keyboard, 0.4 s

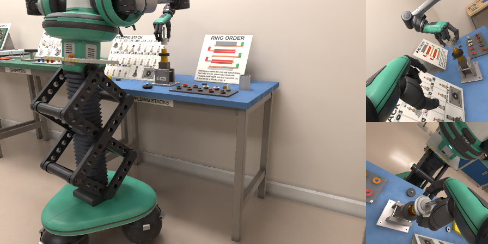R -105 50 1669, 0 100 0, -61 0 -79, 47, tips 16 14 124, 24 76 125, 6 76 125, -10 43 56, -22 42 51. L -323 10 1818, 42 91 -6, -90 42 11, 47, tips 15 -4 125, 15 -90 125, 7 -43 74, -10 -40 66, -22 -39 60. Base. Camera 1049, 0 30 95, 100 1 0

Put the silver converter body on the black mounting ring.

R> a1 f8 x15
